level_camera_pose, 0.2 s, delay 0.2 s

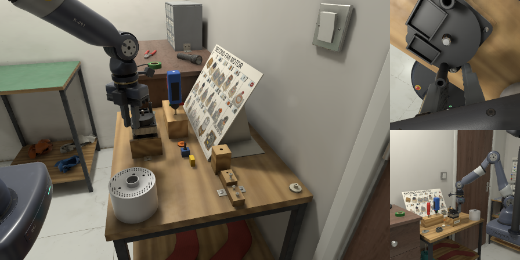R -191 348 650, -1 100 0, 92 1 -39, 21. Base. Camera 468, -1 50 87, 100 1 0
R452587413499600500592501461021 B500500500

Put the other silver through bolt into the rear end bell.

R452575412
